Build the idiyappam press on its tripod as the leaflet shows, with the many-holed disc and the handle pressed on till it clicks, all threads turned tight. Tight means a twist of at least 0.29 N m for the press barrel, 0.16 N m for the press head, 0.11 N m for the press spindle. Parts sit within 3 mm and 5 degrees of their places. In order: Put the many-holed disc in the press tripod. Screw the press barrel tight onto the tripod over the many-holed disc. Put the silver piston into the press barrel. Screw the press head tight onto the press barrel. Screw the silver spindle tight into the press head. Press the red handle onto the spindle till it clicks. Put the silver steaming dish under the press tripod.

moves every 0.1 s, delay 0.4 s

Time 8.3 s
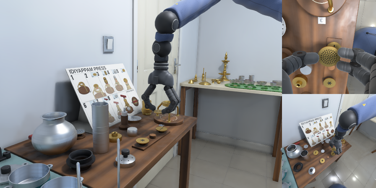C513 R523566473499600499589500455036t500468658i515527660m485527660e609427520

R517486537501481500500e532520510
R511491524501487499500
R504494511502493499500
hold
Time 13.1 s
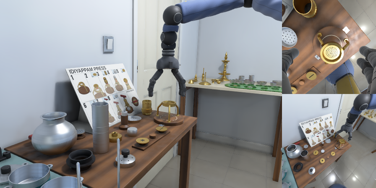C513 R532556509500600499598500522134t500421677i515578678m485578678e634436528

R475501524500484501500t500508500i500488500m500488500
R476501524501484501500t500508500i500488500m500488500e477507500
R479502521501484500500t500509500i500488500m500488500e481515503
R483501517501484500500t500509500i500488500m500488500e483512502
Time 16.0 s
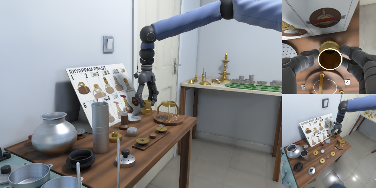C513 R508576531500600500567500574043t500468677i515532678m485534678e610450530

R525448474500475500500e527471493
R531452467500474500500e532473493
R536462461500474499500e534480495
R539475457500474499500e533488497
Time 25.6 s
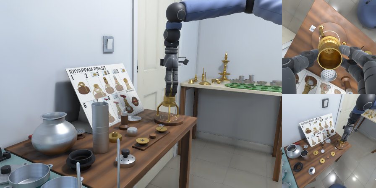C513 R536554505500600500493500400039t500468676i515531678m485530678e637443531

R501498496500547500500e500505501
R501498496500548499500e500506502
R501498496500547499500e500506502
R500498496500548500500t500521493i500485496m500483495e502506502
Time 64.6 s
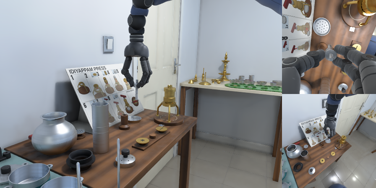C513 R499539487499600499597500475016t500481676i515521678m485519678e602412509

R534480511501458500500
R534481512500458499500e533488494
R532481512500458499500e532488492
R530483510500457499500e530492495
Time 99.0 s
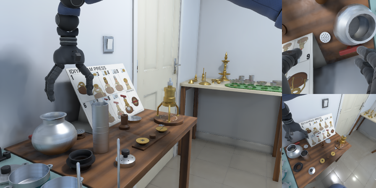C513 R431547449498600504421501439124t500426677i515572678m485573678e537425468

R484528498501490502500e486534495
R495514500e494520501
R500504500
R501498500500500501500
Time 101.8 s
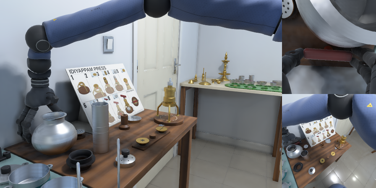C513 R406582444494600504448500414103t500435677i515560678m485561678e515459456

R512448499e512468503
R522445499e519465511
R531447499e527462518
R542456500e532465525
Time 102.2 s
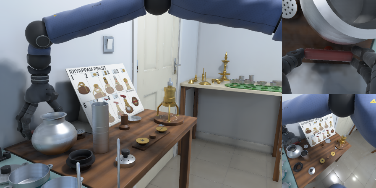C513 R406577444494600504449500414102t500436676i515560678m485561678e517456456

R551465500e537469531
R557474500499500499500e541474535
R560482500e541480534
R563488500e542485534
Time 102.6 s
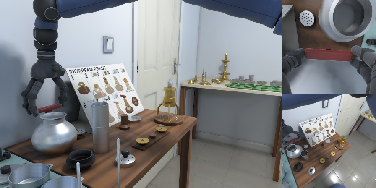C513 R415555444493600504448500414102t500436676i515560678m485561678e526438462

R562490502e542488533
R562490506e544489532
R561490511e545491530
R560489518e549492529
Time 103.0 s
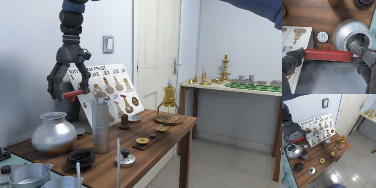C513 R439543446493600504448499414102t500436676i515560678m485561678e545425478

R557488524e551493528
R552486530e552495526
R548485535e553497524
R544485541e552499522
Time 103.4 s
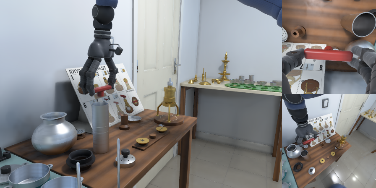C513 R469538451493600504449499414102t500436676i515560678m485561678e571417497

R542485544e552499519
R542486545e552501517
R543487542501499499500e552504515
R545488540e553506514
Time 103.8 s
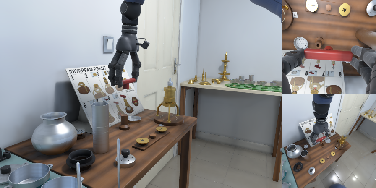C513 R491532466493600503449499414102t500436676i515560678m485561678e594415508

R549490537e556508513
R552493533e556510511
R551496528e554513509
R542499521e544513507
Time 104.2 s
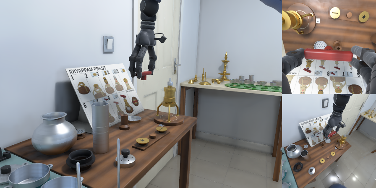C513 R506527484493600503449499414102t500436676i515560678m485561678e612415514

R530500515e531511505
R516500507
hold
hold
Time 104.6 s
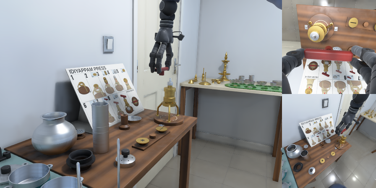C513 R530525501493600503449499414102t500436676i515560678m485561678e642421521

hold
R501503499500499500500
R502508499
R501511499500499500500
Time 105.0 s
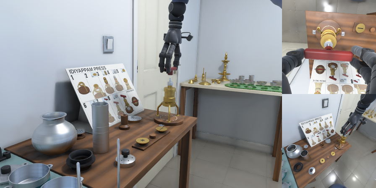C513 R536525504493600503449499414102t500436676i515560678m485561678e646422521

R500511499
R500510498
R501508498
R501508498
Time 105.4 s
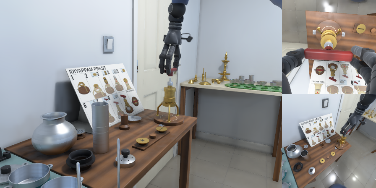C513 R536527504494600503450500413102t500436676i515560678m485561678e646423522

R500508498e499504502
R500507498
R500509498
R500511499m500465497
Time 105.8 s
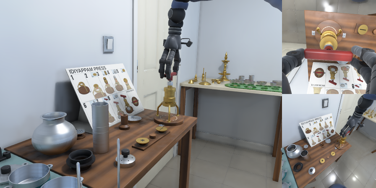C513 R536532504494600503451500413102t500436676i515560678m485561678e645425523

hold
R500507499
R500504499
R500502499
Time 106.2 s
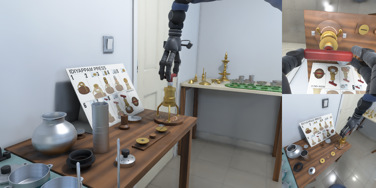C513 R536534504494600504451500413102t500436676i515560678m485560678e645426523

R500500498
R500500498
hold
hold
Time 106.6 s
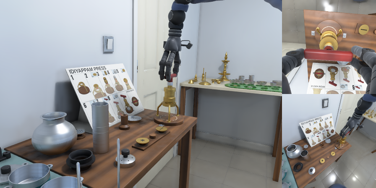C513 R536534504494600503451500413102t500436676i515560678m485561678e645426524

R500498498t500539496i500472498m500470498
R500496498t500532498i500477499m500475499
R500495498t500528499i500480499m500478499
Rt500525500i500482500m500480500
Rt500523500i500484500m500482500
Rt500522500i500485500m500483500
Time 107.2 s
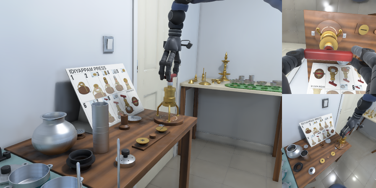C513 R536534504494600503451500413102t500436676i515560678m485561678e645426523

Rt500516500i500489500m500487500
R500497499t500505500i500496500m500496500
Rt500499500i500501500m500501500
R500495499t500498500i500502500m500502500
R500492498t500497500i500503500m500503500
R500483498t500496500i500504500m500504500
R500476499t500503500i500496500m500496500e503491495
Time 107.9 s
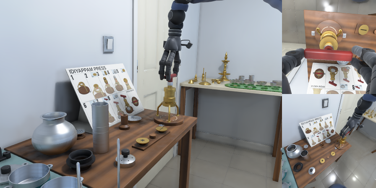C513 R536533504494600503451500413105t500434676i515561678m485562678e645426523

R495477500500501500500i500496500m500495500e498489494
R488485502500503500500t500503500
R477501505500505500500i500495500m500495500
R468517507501506500500m500495500
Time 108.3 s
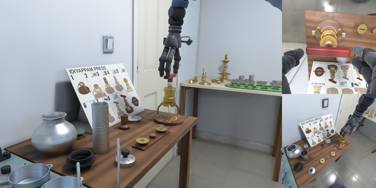C513 R536527504494600503451500413111t500431676i515564678m485565678e646423522

R463531506501507500500i500495500e459509505
R461538503501508500500t500508500i500496500m500496500e456512505
R463543497501508501500t500505500i500499500m500499500e456518506
R466546492501508501500t500506500e458522506
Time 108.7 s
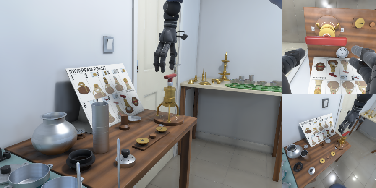C513 R529525506494600503446499416102t500434676i515559678m485559678e641421521

R469547489501508501500t500501500i500499500m500499500e458524505
R468548489501508501500t500506500i500495500m500495500e458525504
R467547491501507502500t500503500i500501500m500501500e458526502
R468543494501507502500i500501500m500501500
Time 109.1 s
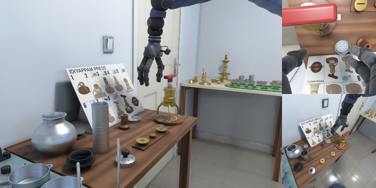C513 R512543506495600505436501423094t500439676i515555678m485555678e621425522

R475534495501506501500
R484525496501504501500m500501500
R493513497
R499503498
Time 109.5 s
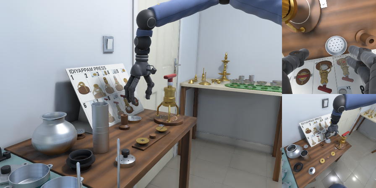C513 R498564502496600506428501431088t500443676i515554678m485554678e601434521

R500498499500500501500
hold
hold
hold
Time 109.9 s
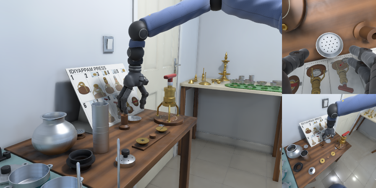C513 R492574502496600507425501434089t500443676i515555678m485555678e591442521

R501508498
R502517498e498519506
R502521498e501528510
R502519499t500504500i500496500m500496500e500525508
R501514499t500505500i500495500m500495500
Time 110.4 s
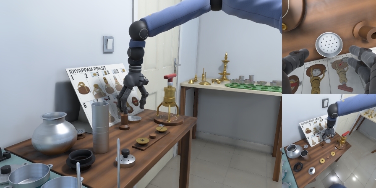C513 R492574502495600507425501434089t500443676i515555678m485555678e591442521

R500508498t500505500i500495500m500495500
R500503498t500505500i500495500m500495500
R501501499t500505500i500495500m500495500
Rt500505500i500495500m500495500
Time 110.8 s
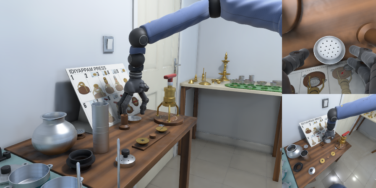C513 R492582502495600507425501434088t500444676i515554678m485555678e590450524

R500499499t500505500i500499500m500495500
Rt500501500m500499500
Rt500504500i500497500m500497500
R501497499t500508499i500493499m500494499
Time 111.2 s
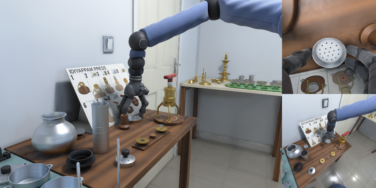C513 R492585501495600507425501434076t500450676i515548678m485548678e590452524

R501488498t500511499i500491499m500492499
R500475497500499500500
R501460494500497500500t500511498i500491499m500492499e508479496
R503451488500495500500e509473494
R505454478500494500500e508476494
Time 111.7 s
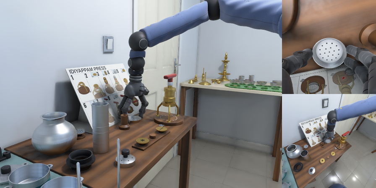C513 R492585501495600507425501434073t500452677i515547678m485547678e590452524

R507465468500493500500e504481494
R513482460500493499500e501489496
R519492454500493499500e501494498
R532498457500493499500e510498502
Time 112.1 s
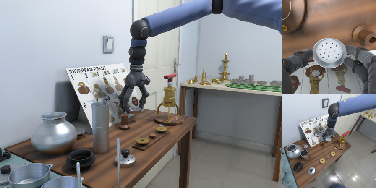C513 R493570499494600507427501431071t500453676i515547678m485546678e594443523

R544501466499493500500e525500507
R554503477499493500500e536504511
R559504487499494499500e544507513
R561506495499494499500e552511514
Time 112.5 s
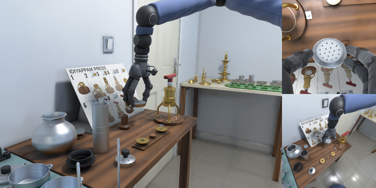C513 R499561483494600507435501424071t500453676i515547678m485546678e596437521

R560507502499493499500e558514514
R557507513500493499500e563518513
R553509523500493499500e568523511
R546512531500493499500e567527508
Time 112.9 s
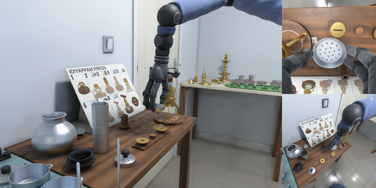C513 R522562473493600506443501418071t500453676i515547678m485546678e610436525

R538515533500494499500e560528505
R525518525500495499500e539524503
R513519513501496499500
R504512504
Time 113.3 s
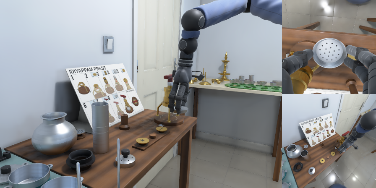C513 R546566480492600505452501412071t500453676i515547678m485546678e637444531

hold
hold
hold
R495501503
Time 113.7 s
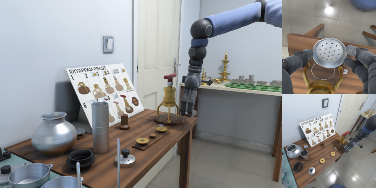C513 R558575491493600504460501408071t500453676i515547678m485546678e654454533

R489504507
R485505509
R485506508
R488506506
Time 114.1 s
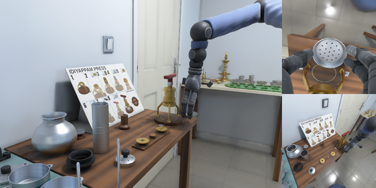C513 R558575492493600504460501408071t500453676i515547678m485546678e654454533

R492506504e496504502
R495504502500500501500e500503501
R497503500t500508499i500493499m500494499
R499501499t500503500i500498500m500498500
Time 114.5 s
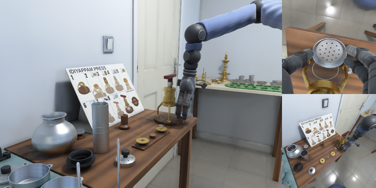C513 R552578495493600504460501408071t500453676i515547678m485546678e649454534

R500500499t500499500i500501500m500501500e504510502
Rt500498500i500502500m500502500e505510502
Rt500497500i500503500m500503500
Rt500496500i500504500m500505500
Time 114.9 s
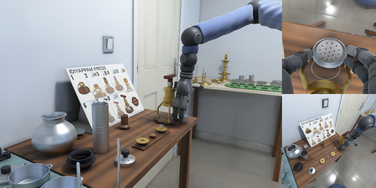C513 R549581497493600504460501408071t500452676i515547678m485546678e646455534

Rt500496500i500504500
hold
hold
R501496498
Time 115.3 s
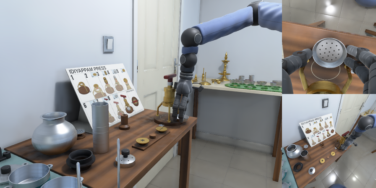C513 R549581497492600504460501408076t500450676i515549678m485548678e647457535

R502493497
R506490495500499501500
R510490492499497502500t500505500i500496500m500496500
R515493488498496503500t500512500i500488500m500488500
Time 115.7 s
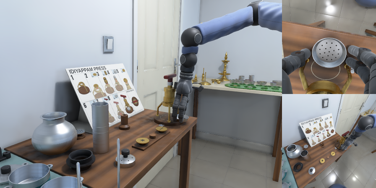C513 R549581497492600504460501408083t500446676i515552678m485552678e647457535

R518496487498496503500t500512500i500488500m500488500
R518499487498496503500t500512500i500488500m500488500
R515503488498496503500t500512500i500488500m500488500
R511506490t500512500i500488500m500488500
